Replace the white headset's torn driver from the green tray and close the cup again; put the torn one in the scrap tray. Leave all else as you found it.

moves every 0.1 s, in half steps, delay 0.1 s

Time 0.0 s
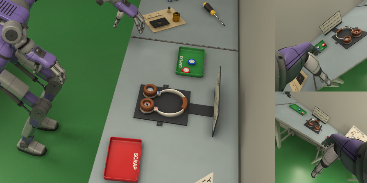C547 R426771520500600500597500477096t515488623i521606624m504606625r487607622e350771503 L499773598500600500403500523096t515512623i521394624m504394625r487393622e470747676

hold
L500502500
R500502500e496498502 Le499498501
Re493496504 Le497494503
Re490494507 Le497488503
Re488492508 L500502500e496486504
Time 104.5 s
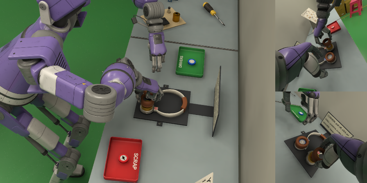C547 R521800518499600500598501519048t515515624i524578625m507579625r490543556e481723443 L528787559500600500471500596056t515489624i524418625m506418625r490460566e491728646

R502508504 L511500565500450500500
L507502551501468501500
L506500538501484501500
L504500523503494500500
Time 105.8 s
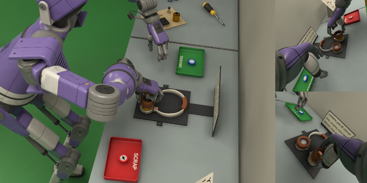C547 R521802519499600500598501518048t515515624i524578625m507579625r490543556e484725445 L530787574500600500443500582056t515489624i524418625m506418625r490460566e477731656

R499510501
R499512501
R500514500e501516499
R500512500e500522497
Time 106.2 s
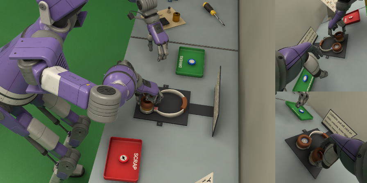C547 R521805519499600500598501518048t515515624i524578625m507579625r490543556e484727446 L530787574500600500443500582056t515489624i524418625m506418625r490460566e477731656

R500510500e500516497
R500510500
R500510500
R500508500
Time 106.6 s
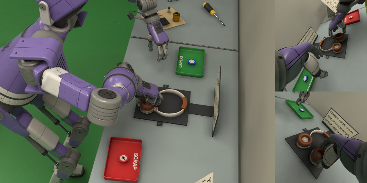C547 R521807519499600500598501518048t515515624i524578625m507579625r490543556e484730445 L530788574500600500443500582056t515489624i524418625m506418625r490460566e477731656

R500508500
R500506500
R500504500
R500506500
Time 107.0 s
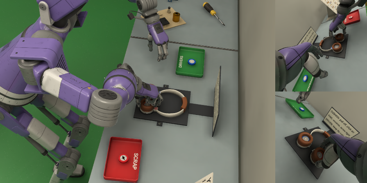C547 R521809519499600500598501518048t515515624i524578625m507579625r490543556e485731446 L530787574500600500443500582056t515489624i524418625m506418625r490460566e477731656

Rt505542486m499479493
R500500500
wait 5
R500504500
R499508499
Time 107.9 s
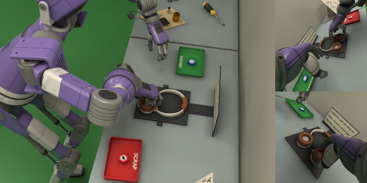C547 R521809519499600500598501518048t515515624i524578625m506578625r490543556e485731446 L530787574500600500443500582056t515489624i524418625m506418625r490460566e477731656

R499512499e498516496
R499516499t504543485m500478493
R499518499
R499522499
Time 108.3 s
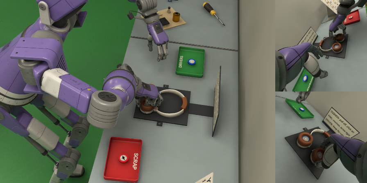C547 R521809519500600500598500518048t515515624i523578625m506578625r490543556e484732445 L530787574500600500443500582056t515489624i524418625m506418625r490460566e477731656

Rt504545484i498476494m499478493
hold
hold
R499522499
R499526499
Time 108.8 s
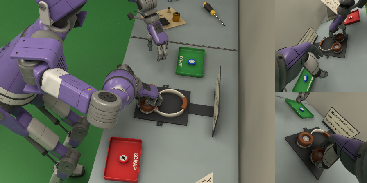C547 R521809520500600501598500518048t515514624i524577625m506577624r490543556e484733445 L530787574500600500443500582056t515489624i524418625m506418625r490460566e477731656

R497528497
R497530497t505547484m500478494
R497532497t505548483e501524501
R497532497e501524501
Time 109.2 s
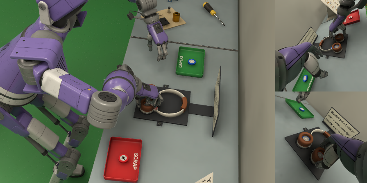C547 R521810520501600501598499518048t514513624i524576625m506577624r490543556e485734445 L530787574500600500443500582056t515489624i524418625m506418625r490460566e477731656

Re500524500
hold
hold
hold
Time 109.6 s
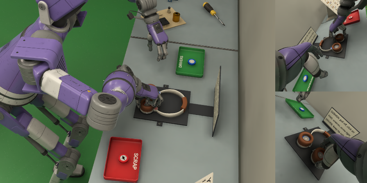C547 R521810520501600501598499518048t514513624i524576625m506577624r490543556e484735445 L530787574500600500443500582056t515489624i524418625m506418625r490460566e477731656

R497524497
R497518497
R497512497
R497508497
R497502497
R497498497t505547484
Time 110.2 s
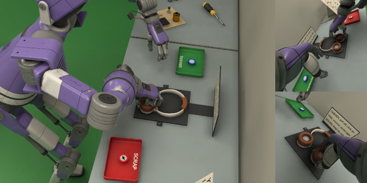C547 R521810520500600500598500518048t514514624i524576625m506577624r490543556e484734445 L530787574500600500443500582056t515489624i524418625m506418625r490460566e477731656

R499498499
Rt504545485
hold
Rt504544485i497478495m499479493
